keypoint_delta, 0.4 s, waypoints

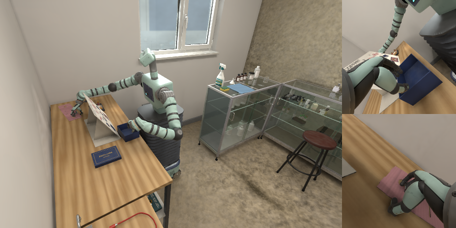R -825 866 1335, 21 96 -20, -72 1 -69, 24, tips 13 14 91, 13 64 91, 5 38 54. L -261 762 1025, -20 95 25, 57 32 -76, 30, tips 13 -18 104, 18 -61 105, 4 -60 105. Base. Camera 864, 2 51 86, 100 -5 0

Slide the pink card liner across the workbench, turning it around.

R490505507496491454511490484t500504500i500496499m500500500 L500500500502502496497499503t500500500i500500500m500500500 B500500500
